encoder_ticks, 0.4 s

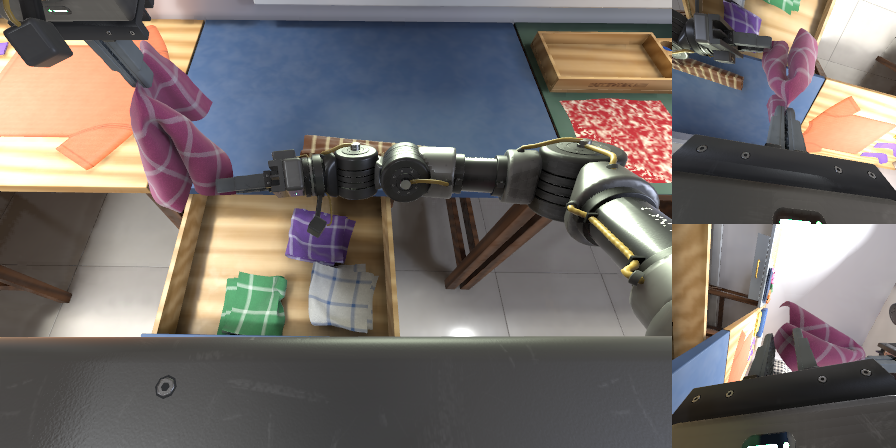R joints 59 16 -93 98 -1 16 -61, 414 172 921, -15 99 2, -47 -9 88, 26. L joints 140 34 -111 129 -72 23 3, 446 228 1102, 24 0 -97, -1 100 0, 2. Torso joints 679. Base. Head 0 62. Camera 115 0 1356, 47 0 -88, 0 -100 0
2722,2230,987,3158,2041,2234,1358,26,3642,2439,780,3513,1233,2308,2079,2,679,0,0,2048,2047,2753

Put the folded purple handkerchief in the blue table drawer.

2721,2231,987,3159,2041,2232,1358,15,3642,2439,780,3513,1233,2309,2080,3,679,0,0,2048,2045,2753
